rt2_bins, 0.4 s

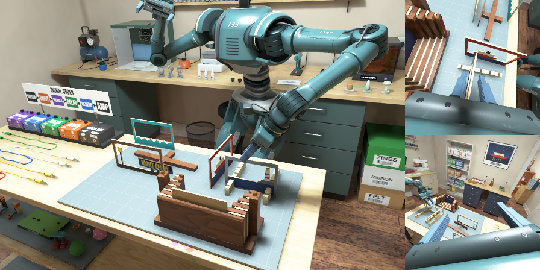R 375 -115 1302, 58 78 -23, 79 -46 41, 110. L 335 441 940, 34 -46 -82, -81 -59 0, 26. Base. Camera 787 1057 1402, -40 -79 -46, -88 48 -6

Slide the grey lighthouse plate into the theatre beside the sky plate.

0 128 128 128 128 128 128 0 129 127 114 128 128 128 194 128 128 128
